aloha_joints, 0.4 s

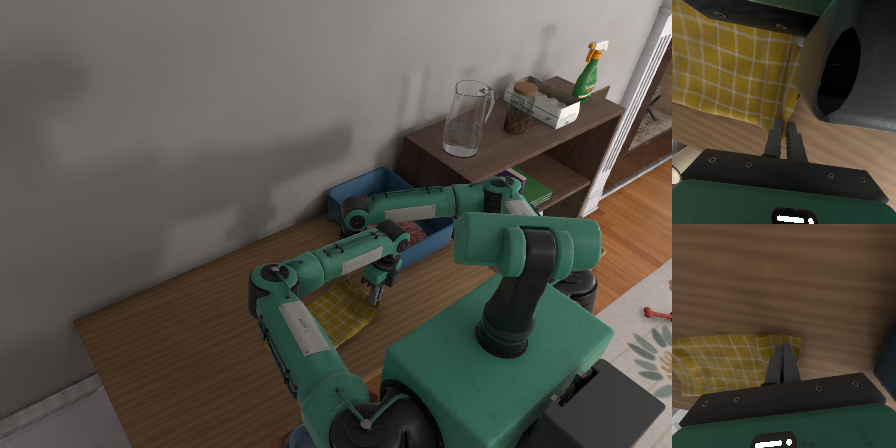R joints 77 39 -90 94 85 -77 -136, 604 -162 44, -3 15 -99, 19 -97 -15, 2. L joints 82 -10 -100 76 84 -88 99, 491 -175 41, 0 15 -99, 18 -97 -15, 8. Torso joints 655. Base. Camera -176 545 1158, 57 -49 -66, -62 -78 4
[1.430, -0.181, -1.747, 1.335, 1.465, -1.540, 1.720, 0.08, 1.348, 0.677, -1.575, 1.648, 1.490, -1.336, -2.373, 0.02, 0.655, 0.000, 0.000, 0.000]

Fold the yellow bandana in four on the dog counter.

[1.404, -0.176, -1.767, 1.328, 1.449, -1.472, 1.720, 0.06, 1.341, 0.670, -1.606, 1.642, 1.427, -1.340, -2.358, 0.03, 0.655, 0.000, 0.000, 0.000]
